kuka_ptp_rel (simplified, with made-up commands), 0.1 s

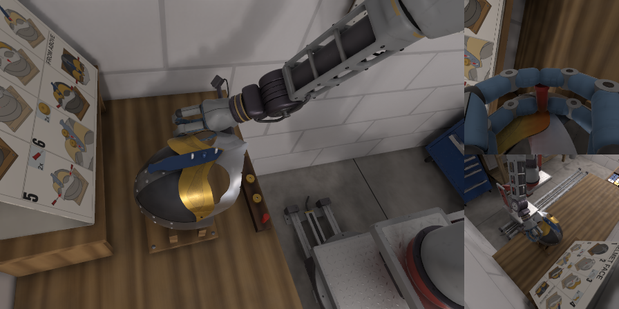R joints 51 37 117 124 34 3, 762 -430 175, 77 -20 -60, -64 -26 -73, 0, tips 19 -8 130, 18 5 130, -18 13 131, -18 -12 130. Torso joints 452. Base. Camera 821 -39 702, -26 -49 -83, -95 26 15

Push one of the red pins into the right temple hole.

PTP_REL {A1 -0.18, A2 -0.09, A3 0.27, A4 0.44, A5 0.04, A6 -0.34}
GRIP(0.6)
